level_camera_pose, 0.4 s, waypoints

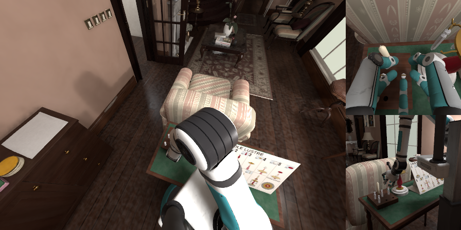R 79 792 335, 28 69 66, 33 58 -75, 39, tips 0 -30 147, 29 -10 147, 13 18 147, -18 25 146, -21 -7 147. Base. Camera 1705, 0 83 56, 100 0 0
R520698334528569566533558425039t500500500i500500500m500500500r500500500l500500500 B500500500

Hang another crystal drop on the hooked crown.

R520718334528569566533558425040r500499500l499500500
